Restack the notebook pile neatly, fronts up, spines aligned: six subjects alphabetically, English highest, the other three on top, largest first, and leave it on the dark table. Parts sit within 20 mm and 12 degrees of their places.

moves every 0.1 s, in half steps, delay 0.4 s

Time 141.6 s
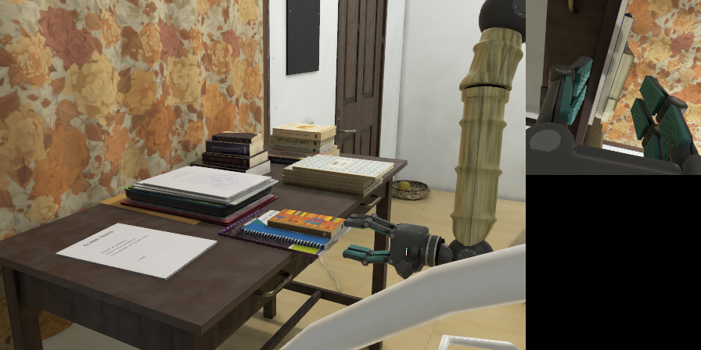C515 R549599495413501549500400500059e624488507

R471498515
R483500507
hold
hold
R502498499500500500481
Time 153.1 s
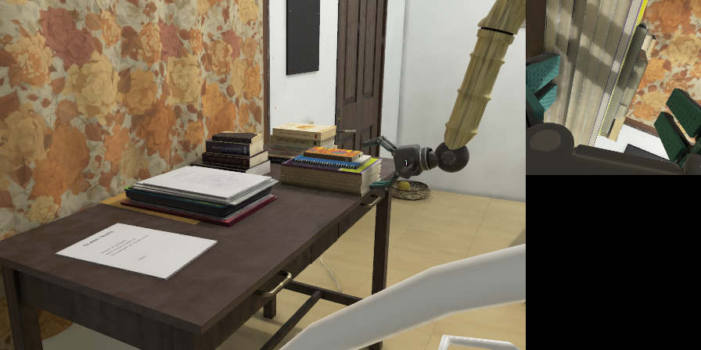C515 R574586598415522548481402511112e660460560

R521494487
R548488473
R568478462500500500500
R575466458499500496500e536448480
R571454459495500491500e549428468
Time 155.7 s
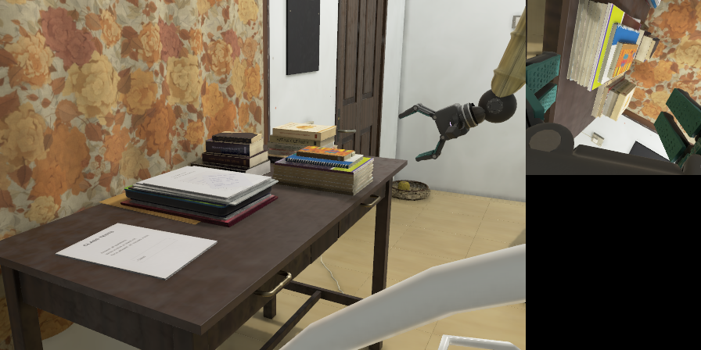C515 R600563583421542544463409520112e688427543

done
